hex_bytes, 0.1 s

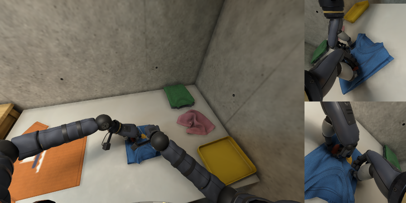R -16 650 286, -1 100 1, -29 -2 96, 7, tips 15 35 124, 21 57 125, 4 57 126, -12 51 122, -28 53 109. L -109 653 274, 2 100 0, -99 2 -12, 14, tips 15 -32 124, 21 -60 125, 4 -62 125, -12 -56 122, -28 -58 110. Base. Head 0 49. Camera 676, 0 75 66, 100 0 0

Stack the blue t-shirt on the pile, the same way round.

800800800800800800EFF800800800800800800800800800800800800800800800800800800800800800DAD80080080080080080080080080080080080080080080070A800803800800
